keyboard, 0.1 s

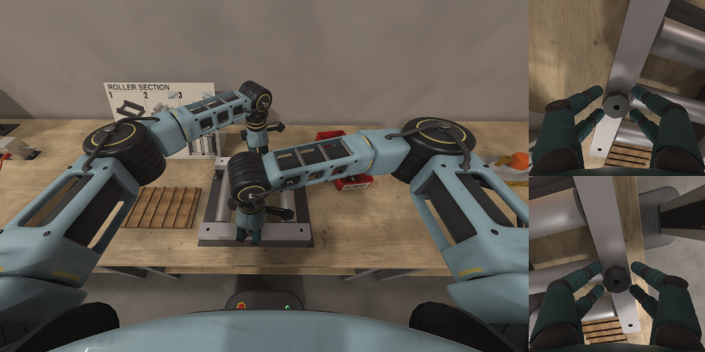R -28 460 178, 0 100 0, -22 0 -98, 36, tips 19 -26 131, 19 26 131, -19 26 131, -19 -26 131. L -24 461 434, 0 100 -1, 27 -1 -96, 37, tips 18 26 131, 19 -26 131, -19 -26 131, -19 27 131. Base. Head 0 53. Camera 583, 0 80 60, 100 0 0

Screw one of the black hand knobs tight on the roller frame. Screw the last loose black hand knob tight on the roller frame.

R> q12 x1 L> q12
